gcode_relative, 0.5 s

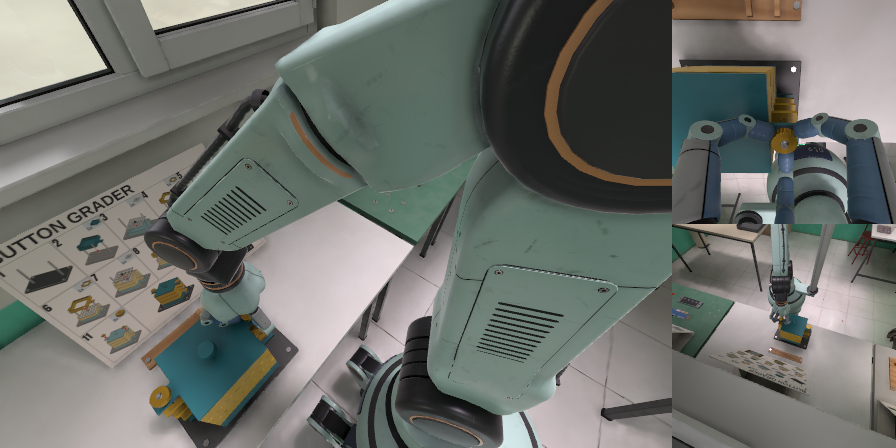R 272 101 141, 0 0 -100, -49 -87 0, 26, tips 0 -21 131, 19 8 132, -17 13 131. Base. Camera 26 150 631, 41 -50 -77, -77 -63 0

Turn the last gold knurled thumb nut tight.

G91 G1 X-0.5 Y0.4 Z0.0 A-0.1 B-0.1 C38.3 S28.8
